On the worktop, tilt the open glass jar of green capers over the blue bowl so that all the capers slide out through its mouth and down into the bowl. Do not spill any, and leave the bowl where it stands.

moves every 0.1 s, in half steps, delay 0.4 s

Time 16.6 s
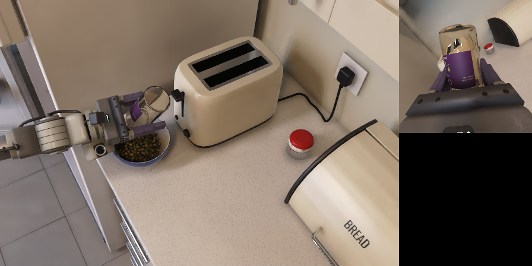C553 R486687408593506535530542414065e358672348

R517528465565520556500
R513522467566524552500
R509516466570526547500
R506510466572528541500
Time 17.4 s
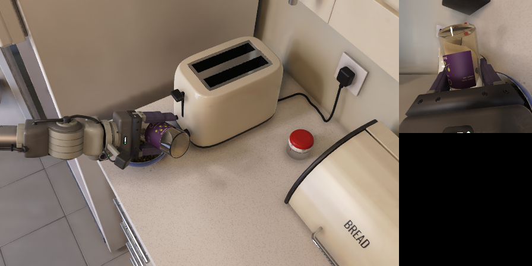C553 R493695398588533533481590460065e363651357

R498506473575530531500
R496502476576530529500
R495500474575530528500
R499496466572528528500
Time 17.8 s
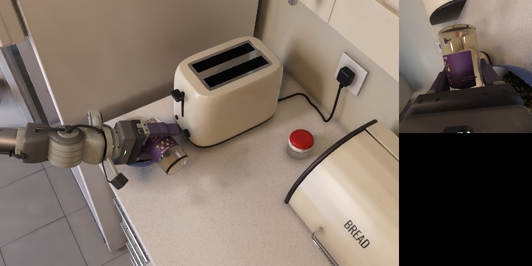C553 R493696394588534533463593502065e363648357

R518490438566526526500
R546484409560524524500
R578486393556524523500
R604492396554524522500e628442511
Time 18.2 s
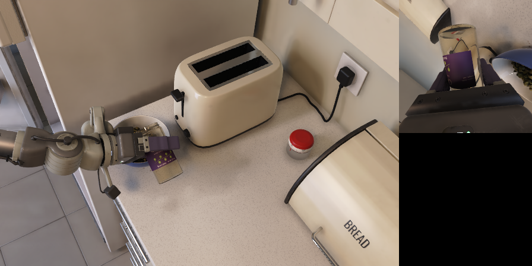C553 R492697390588534533453577543065e363644358

R624502412557526521500e654452504
R636510429557526521500e669464492
R644518445555524520500e674476478
R650522460552522521500e673488467
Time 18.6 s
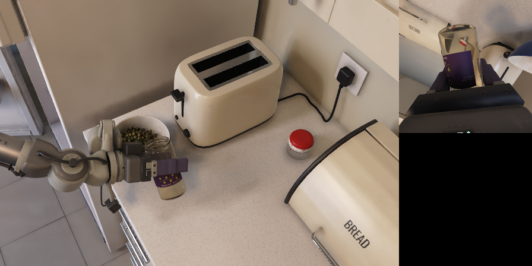C553 R501695376588534533453554570065e375634360

R651530475548520517500e666504456
R649538487542518515500e654526445
R642548499533514513500e642546438
R632552509525510510500
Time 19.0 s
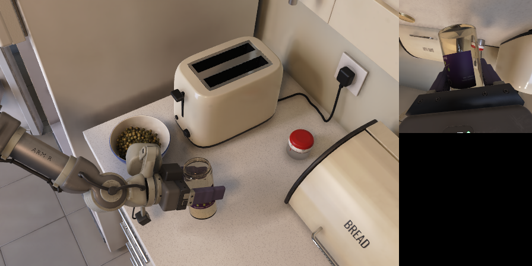C553 R522697366589534531459526588065e400630358

R606554514515506507500
R577552515
R544542512
R521532509502500501529
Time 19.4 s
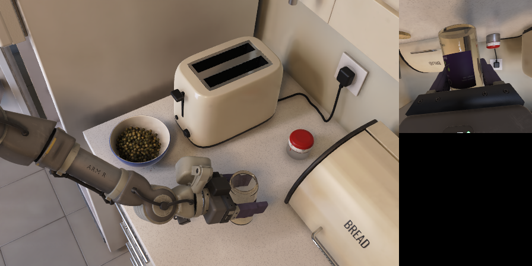C553 R544704365589534530466505594065e423636349

hold
hold
hold
hold
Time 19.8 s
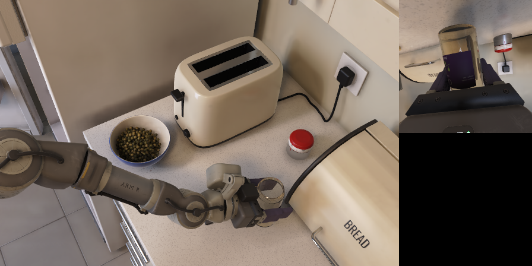C553 R554711366589534530468501595065e431644343

hold
hold
hold
hold
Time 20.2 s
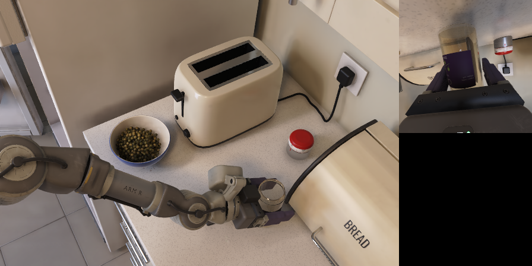C553 R555712367589534530468500595094e432646341

hold
R491496495
R481492492
R457480484
R432470477
R409456470
R396444465e419420551
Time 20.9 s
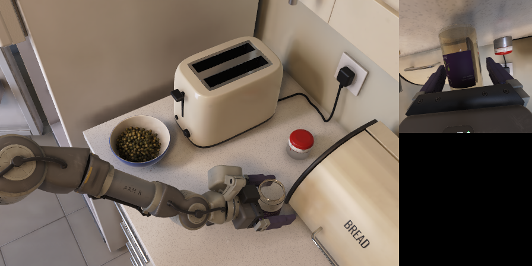C553 R554712366589534530468500595094e431645342

R394432463
R399420464
R411414468
R425416472
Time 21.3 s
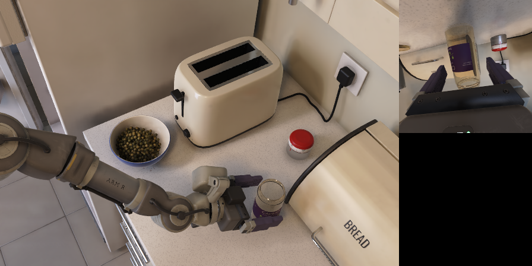C553 R543707363589534530468500595094e423636349

R446430481
R465448486
R481470492
hold
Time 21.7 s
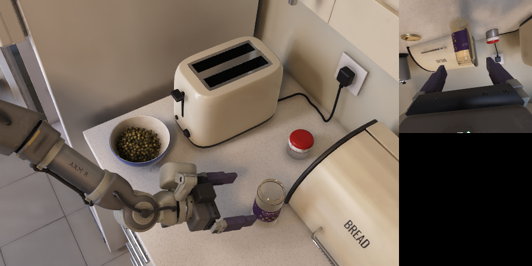C553 R528695358589534531467500595094e412621354

hold
hold
hold
hold
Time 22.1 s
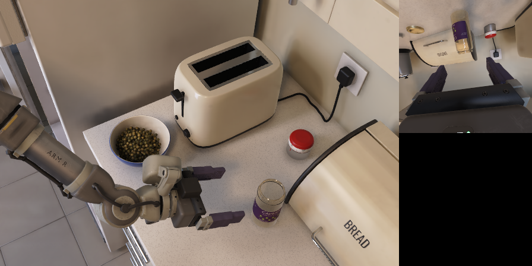C553 R524688356589534530468500595094e408615354

hold
hold
hold
hold
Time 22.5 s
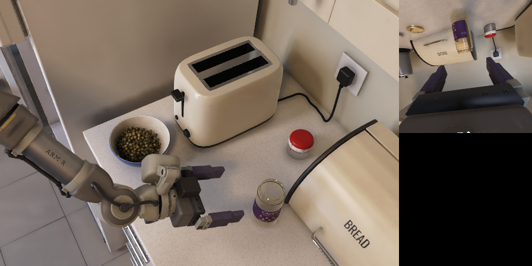C553 R524688356589534530468500595094e408614354

hold
hold
hold
hold
